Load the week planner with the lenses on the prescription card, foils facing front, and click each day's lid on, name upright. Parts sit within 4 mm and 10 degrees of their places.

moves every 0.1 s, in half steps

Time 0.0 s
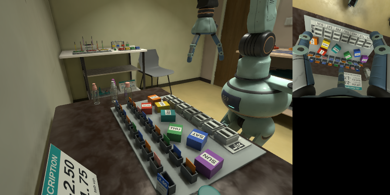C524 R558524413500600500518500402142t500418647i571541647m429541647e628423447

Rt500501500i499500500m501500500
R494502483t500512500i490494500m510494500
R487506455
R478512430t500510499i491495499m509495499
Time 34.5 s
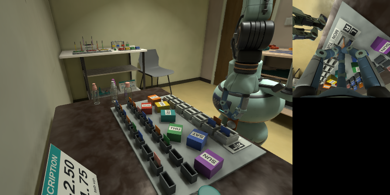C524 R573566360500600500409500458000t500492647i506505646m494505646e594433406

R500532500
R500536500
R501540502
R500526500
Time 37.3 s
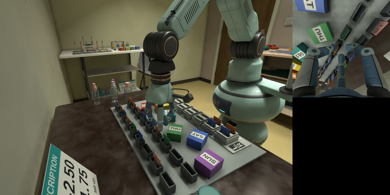C524 R507570356501600500409501458024t500480646i517510646m483510646e562457399

R411504497
R428508496
R459506498
R488502499
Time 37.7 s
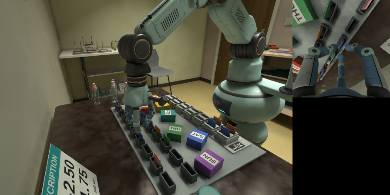C524 R491571355501600500409501458024t500480646i517510646m483510646e554467398

hold
hold
R500516500t500505500i496498500m504497500
R500528500
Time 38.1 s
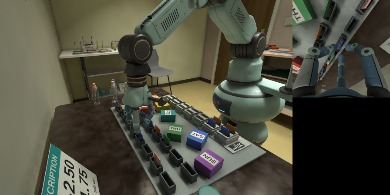C524 R491571355500600500409500458024t500480646i517510646m483510646e554467398

R502528499t500505500i496498500m504497500
R502520499t500505500i496497500m504498500
R500510500t500505500i496497500m504498500
Rt500505500i496497500m504498500
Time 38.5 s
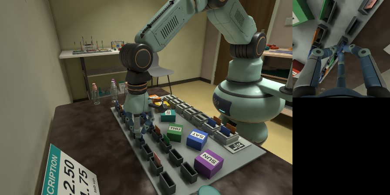C524 R492577355500600500409500458011t500487647i512507647m488507647e553469397

Rt500505500i496498500m505497500
Rt500501500i496497500m505497500
Rt500499500i500500499m505497500
Rt500504498i497498498m503497497
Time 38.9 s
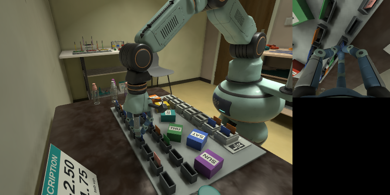C524 R492577355500600500409500458004t500489647i508505647m493505648e553469397

Rt500509496i493496496m506496495
Rt500512494i489493493m510494492
Ri489492493m510493493
Ri490492494
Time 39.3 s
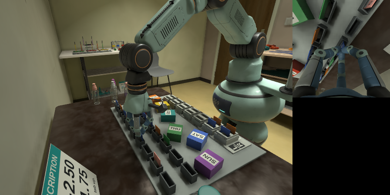C524 R492577355500600500409500458000t500491646i507505646m494505646e553469397

Ri491492494m509492494
hold
hold
R500468500
R504434500
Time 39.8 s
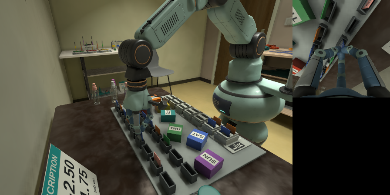C524 R491572355500600500409500458000t500491646i506505646m494504646e554468397

R525422510
R548432520
R570456532502502499500
R584484538
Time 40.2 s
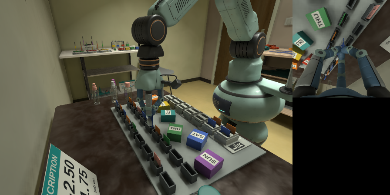C524 R501560359500600500409500459000t500491646i506505646m494504646e563454402

R591498539i493492495m508491494
R590500540
R590500542
R592500541
